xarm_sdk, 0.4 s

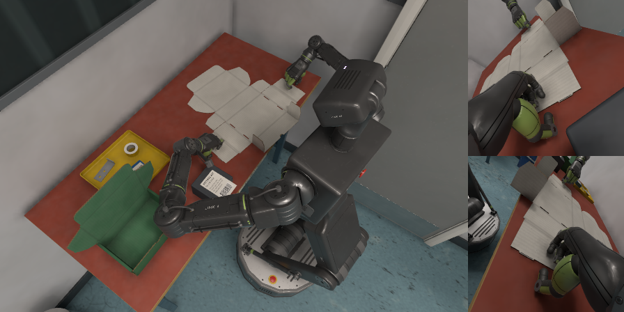R 419 -442 878, 1 14 -99, 6 99 14, 17, tips 17 25 106, 17 70 107, 6 44 75, -10 40 66, -21 39 60. L 431 95 878, 0 -15 -99, -2 99 -15, 17, tips 17 -24 106, 17 -69 108, 6 -44 74, -10 -40 66, -22 -39 59. Base. Camera -55 546 1969, 33 -39 -86, -73 -68 3
right.set_servo_cartesian([418.6, -441.8, 878.2, 172.0, 0.3, 176.2])
right.set_gripper_position(152)
right.move_thumb(17.0, 24.5, 105.8)
right.move_index(17.1, 69.8, 107.4)
right.move_middle(6.2, 43.6, 74.7)
right.move_ring(-9.9, 40.1, 66.5)
right.move_little(-21.0, 39.1, 59.6)
left.set_servo_cartesian([431.2, 95.3, 878.5, -171.4, 0.0, -178.8])
left.set_gripper_position(152)
left.move_thumb(17.0, -24.3, 105.8)
left.move_index(17.2, -69.4, 107.8)
left.move_middle(6.2, -43.5, 74.4)
left.move_ring(-9.9, -40.1, 66.0)
left.move_little(-21.5, -38.8, 59.5)
base.move(0.0, 0.0, 0.0)

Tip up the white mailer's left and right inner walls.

right.set_servo_cartesian([419.8, -427.4, 876.6, 171.6, 0.2, 176.3])
right.set_gripper_position(161)
right.move_thumb(16.9, 23.5, 107.8)
right.move_index(17.1, 69.9, 107.5)
right.move_middle(6.2, 43.5, 74.2)
right.move_ring(-10.1, 40.2, 65.8)
right.move_little(-21.5, 39.2, 59.6)
left.set_servo_cartesian([430.3, 78.4, 877.0, -171.2, -0.2, -178.9])
left.set_gripper_position(155)
left.move_thumb(17.3, -23.9, 106.8)
left.move_index(17.1, -69.9, 107.6)
left.move_middle(6.2, -43.6, 74.6)
left.move_ring(-10.0, -40.5, 65.8)
left.move_little(-21.4, -39.2, 59.4)
base.move(-0.1, -0.1, 0.0)
